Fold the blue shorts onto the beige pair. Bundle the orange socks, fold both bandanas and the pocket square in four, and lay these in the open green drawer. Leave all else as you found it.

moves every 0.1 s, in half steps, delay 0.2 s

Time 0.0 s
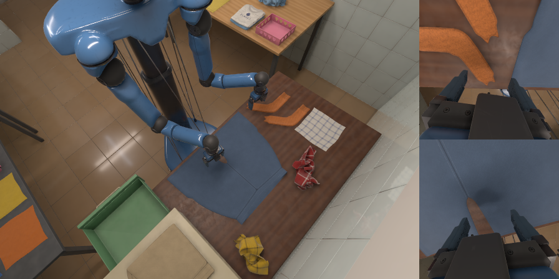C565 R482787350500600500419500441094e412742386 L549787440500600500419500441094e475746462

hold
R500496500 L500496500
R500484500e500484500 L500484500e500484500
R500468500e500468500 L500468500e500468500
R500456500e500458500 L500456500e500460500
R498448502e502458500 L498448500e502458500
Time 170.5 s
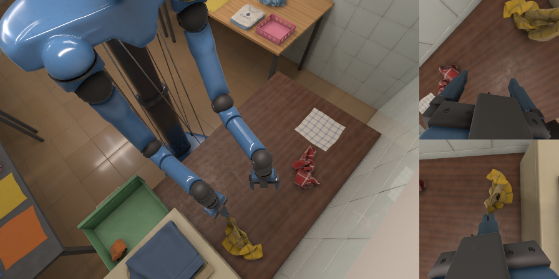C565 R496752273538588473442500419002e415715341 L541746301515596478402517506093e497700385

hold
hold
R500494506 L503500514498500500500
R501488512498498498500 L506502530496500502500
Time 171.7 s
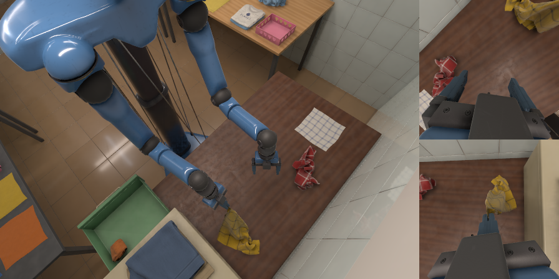C565 R498743282543586472445500417002e412716346 L545749322508595470401510507093e494711405

R509468535498496494500 L507510566492502507500
R510468535498496494500 L505510566492502507500
R510468535498496496500 L502510564492502507500
R513468537496496496500 L502512564492502507500
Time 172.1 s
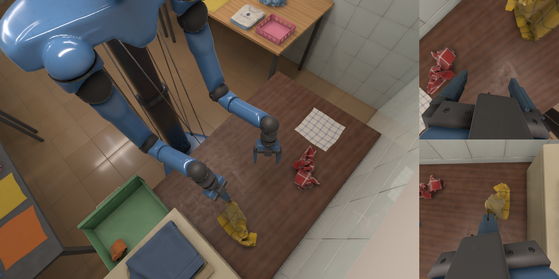C565 R499737289546584471447500415002e411717348 L547751337502593464401506508093e491715415

R515466539496496494500 L500512562492502507500
R517464541498496494500 L496512562490502507500
R517462543498496494500 L494512563490502505500
R519460545498496494500 L492514563488504503500
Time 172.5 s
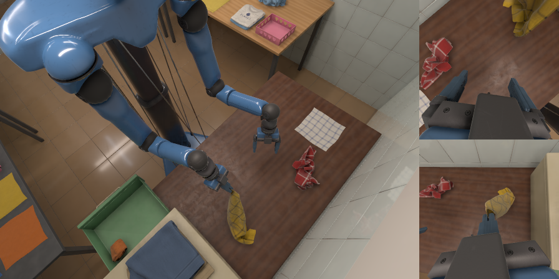C565 R502729298550581470449500414002e410717350 L547754351497591458400501510093e486717424

R523460548497496492500 L492514563488504501500
R525458548495496492500 L492514563488504501500
R525460548496496494500 L490514559488504503500
R527460548498496494500 L490514557488504503500
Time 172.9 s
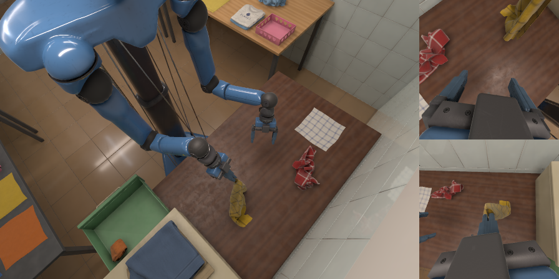C565 R507721308555578470452500412002e412717352 L545757365494587450401500512093e478718431

R529460548497496492500 L490514553490504501500
R529460548497496492500 L487516549490504501500
R529462548498496494500 L483516547488504503500
R529462546498496494500 L483514543490504503500
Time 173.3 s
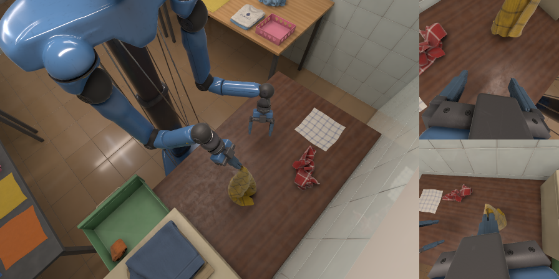C565 R513712319560574469454500411002e417716353 L543760377491582443401500516093e471719434

R525470538498496494500 L484510533492502501500
R520478527 L490506523494502500500
R509488513 L493504511
L498502502
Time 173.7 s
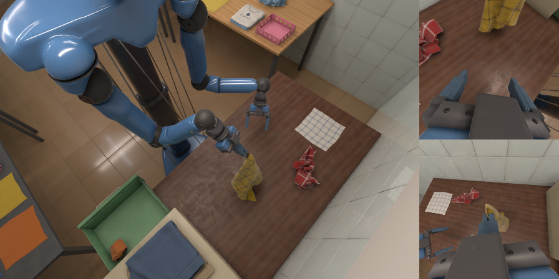C565 R519705328563571470457500410002e422714354 L540763385489577437402500518093e467718435

R500500500
hold
hold
hold
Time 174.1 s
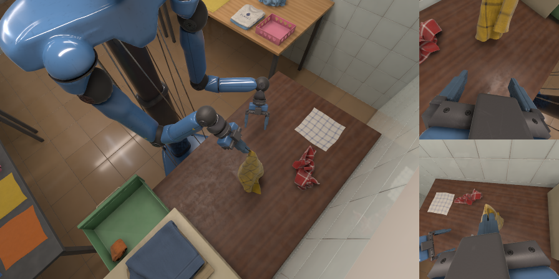C565 R520704329563571470457500410002e423714355 L539763386488577437402500518093e467718435

hold
hold
hold
hold
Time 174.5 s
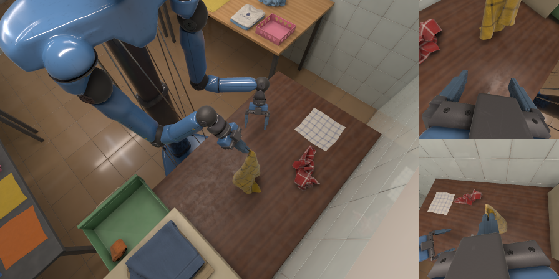C565 R520704329563571470457500410002e423714355 L540763386488577437402500518093e467718435

hold
hold
hold
hold
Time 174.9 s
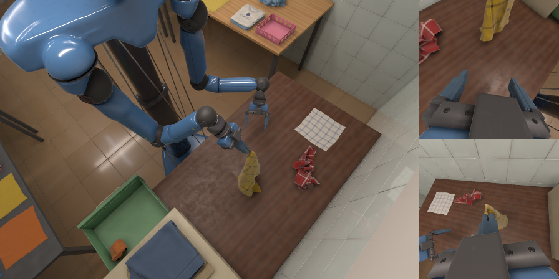C565 R520704329563571470457500410002e423714355 L540763386488577437402500518093e467718435

hold
hold
hold
hold
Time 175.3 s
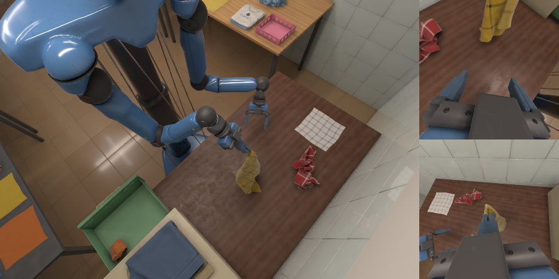C565 R520704329563571470457500410002e423714355 L540763386488577437402500518093e467718435

hold
hold
hold
hold
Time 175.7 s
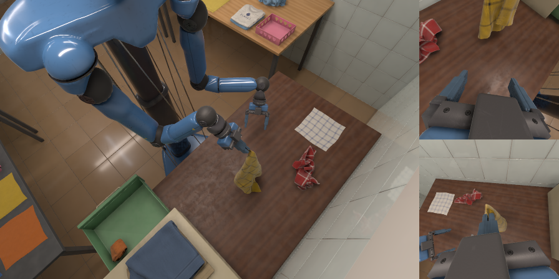C565 R520704329563571470457500410002e423714355 L540763386488577437402500518093e467718435

hold
hold
hold
hold
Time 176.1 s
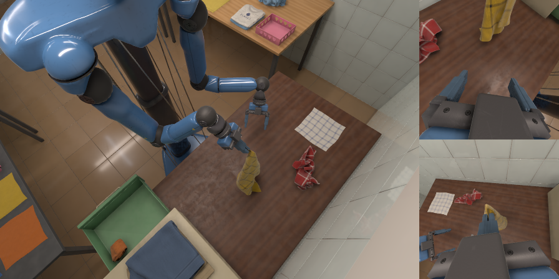C565 R520704329563571470457500410002e423714355 L540763386488577437402500518093e467718435

hold
hold
hold
hold
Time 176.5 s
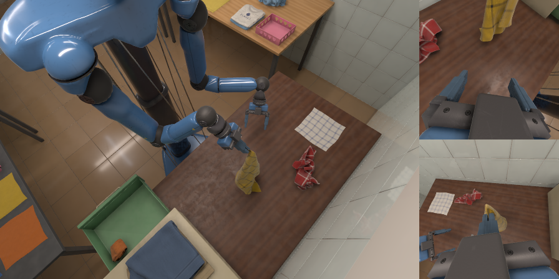C565 R520704329563571470457500410002e423714355 L540763386488577437402500518093e467718435

hold
hold
hold
hold
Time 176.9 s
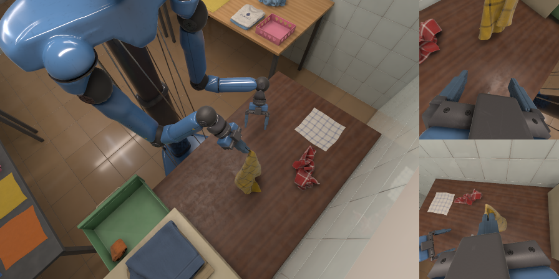C565 R520704329563571470457500410002e423714355 L540763386488577437402500518093e467718435

hold
hold
hold
hold
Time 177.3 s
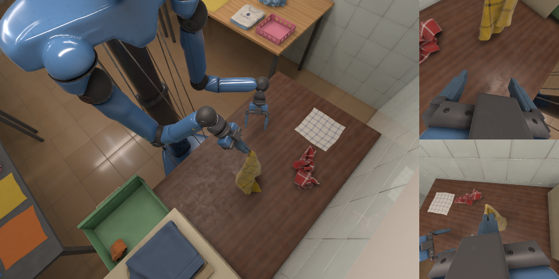C565 R520704329563571470457500410002e423714355 L540763386488577437402500518093e467718435

hold
hold
hold
hold
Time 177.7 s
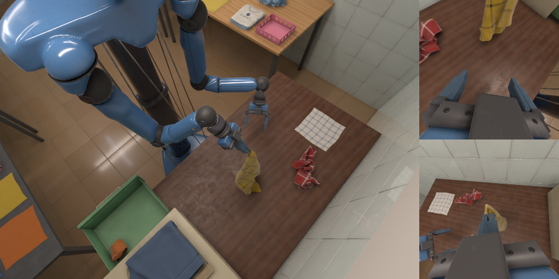C565 R520704329563571470457500410002e423714355 L540763386488577437402500518093e467718435

L501498488496504500460
L504498476492510503460
L505500462488518505460
L504500450486522505500
L502500444484524505500
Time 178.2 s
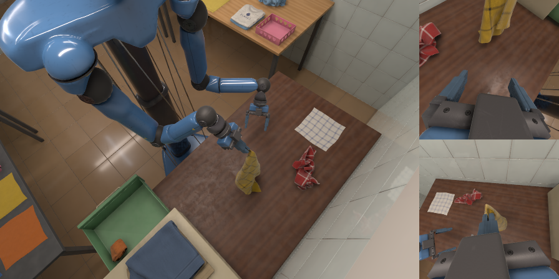C565 R520704329563571470457500410002e423714355 L540763382484574435403500524093e472719434

L498500444484522505500
L492500446484522507500
L488500447484522507500
L488502447488518505460
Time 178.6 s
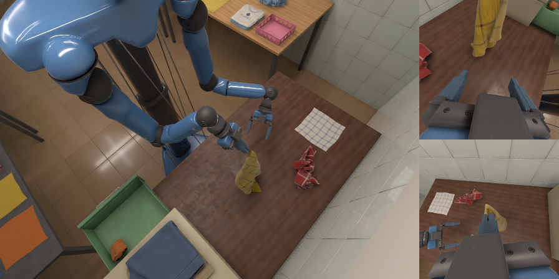C565 R520704329563571470457500410002e423714355 L540763370469565431408499540093e482718431

L486506449490514505461
L482506449490512505500
L479508451492510505500
L477508452492510505500
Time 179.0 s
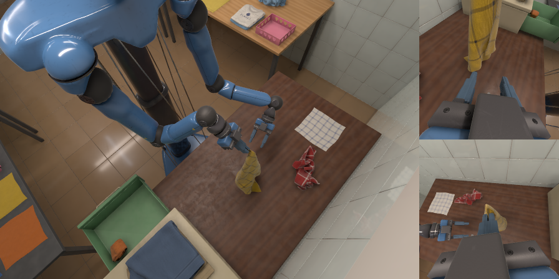C565 R520704329563571470457500410002e423714355 L537764358457557430415499552053e489717427

L477508454492510505500
L479506463494510504500
L484504475496506502500
L493502486
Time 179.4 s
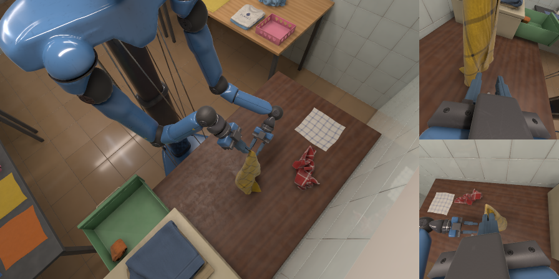C565 R520704329563571470457500410002e423714355 L532766348449552431419499559033e493715423

L498500498498500500500
hold
hold
L500504494
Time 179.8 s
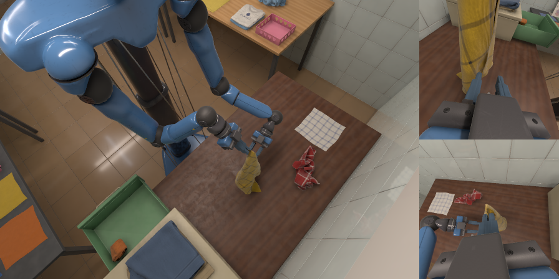C565 R520704329563571470457500410002e423714355 L531766345448550431420500561033e494715423

L497506488
L495508482
L492512478
L490514479
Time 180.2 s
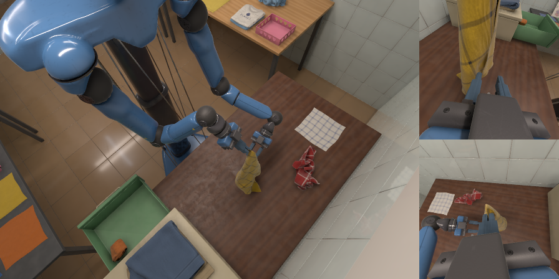C565 R520704329563571470457500410002e423714355 L530767344447550431420500561033e494715422

L488512479
L485512481
L485514481
L483514481
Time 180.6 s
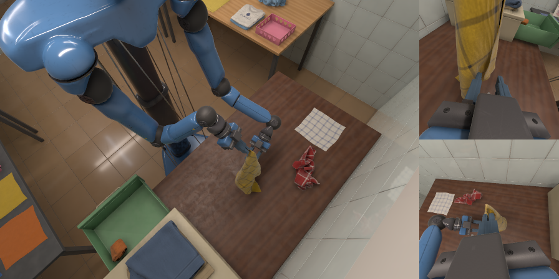C565 R520704329563571470457500410002e423714355 L528770339447550431420500561033e495715420

L485512481
L487512487
L491508491
hold
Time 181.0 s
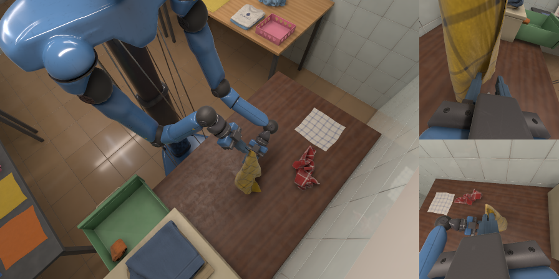C565 R520704329563571470457500410002e423714355 L524774335447550431420500561033e495714418

L498500498
hold
hold
hold
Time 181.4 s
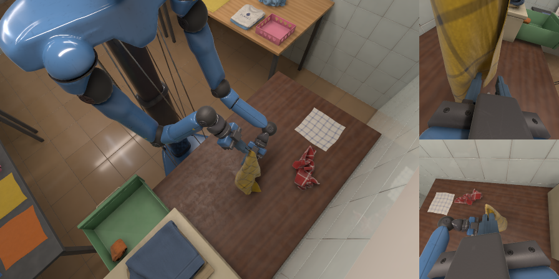C565 R520704329563571470457500410002e423714355 L523774334448550431420500561033e494714418

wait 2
L500500500500500500488
L500504498
L500506494500500500476
L502506494
L502504496
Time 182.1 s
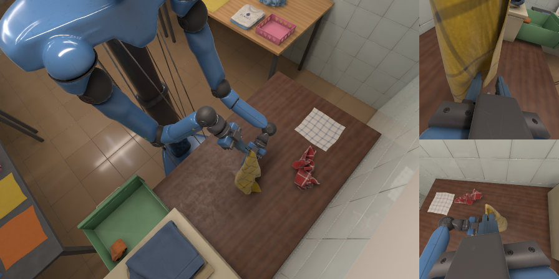C565 R520704329563571470457500410002e423714355 L523775333448550431420500561033e495714417

hold
hold
L500498500500500500495
L500498500500500500495
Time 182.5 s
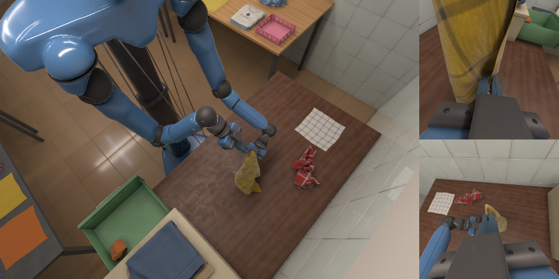C565 R520704329563571470457500410002e423714355 L524776333448550431420500561009e496714417

L502500498
hold
hold
hold
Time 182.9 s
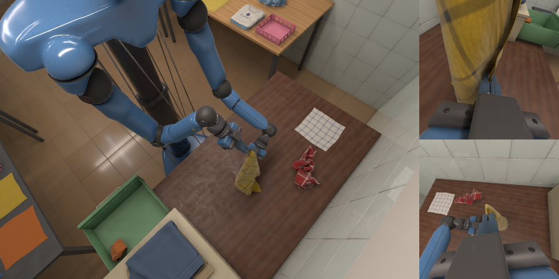C565 R520704329563571470457500410002e423714355 L524776332448550431420500561005e496714416

hold
hold
hold
hold
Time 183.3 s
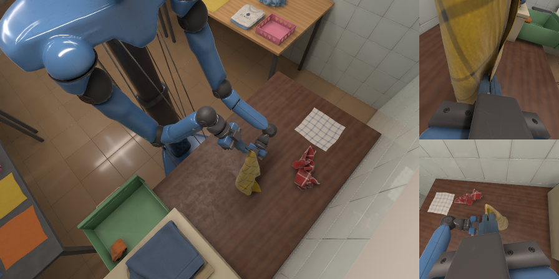C565 R520704329563571470457500410002e423714355 L524776332448550431420500561005e496714416

hold
hold
R498502496496494502500 L507494508504500496500
R493506490493488509500 L515486517507500489500
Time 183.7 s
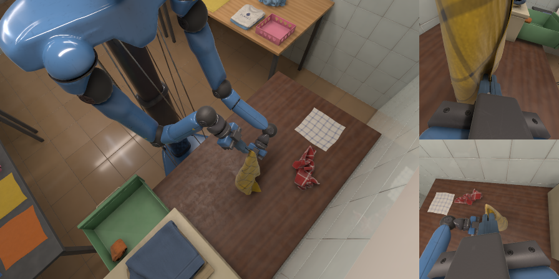C565 R520704329563571470457500410002e423714355 L524776332448550431420500561005e496714416

R489510483491484513500 L524476524511498483500
R488514477491480515500 L530468526513496481500
R488516475491478517500 L532462526513496481500
R488516473489478517500 L532460522513496481500
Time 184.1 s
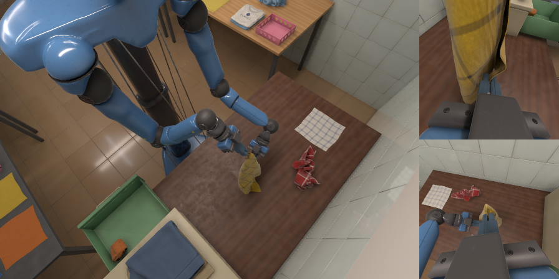C565 R518706325561575473468491406002e423714353 L529771337455560434420504559005e492715420

R488518471487478517500 L529462520513498479500
R488518471487478515500 L529460516510498477500
R486518471487478515500 L529458514510498477500
R486518469485478517500 L529454510510498477500
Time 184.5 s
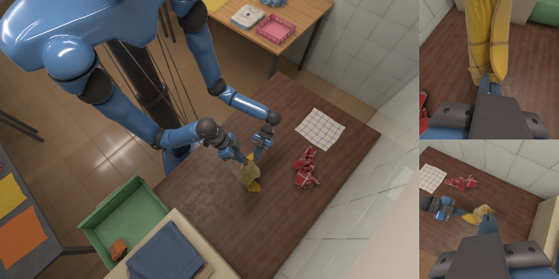C565 R516710319556580476486480403002e423714350 L536762342467572439420512558005e489716422

R488518467485478517500 L530452506510498477500
R490518467487480515500 L530452504508498477500
R492520467487480515500 L530452502508496477500
R492518467485478515500 L528452500508496477500
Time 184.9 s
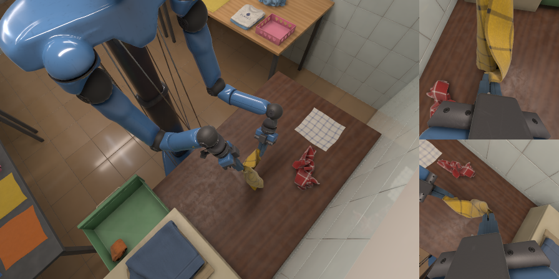C565 R513714312550583476506469405002e424713348 L543752343482581445421522558005e489716422

R492518467485478517500 L528454498510498477500
R494518466483478517500 L528454498510498477500
R498518466481476515500 L528452494506498477500
R500516466481476515500 L527454490504496478500
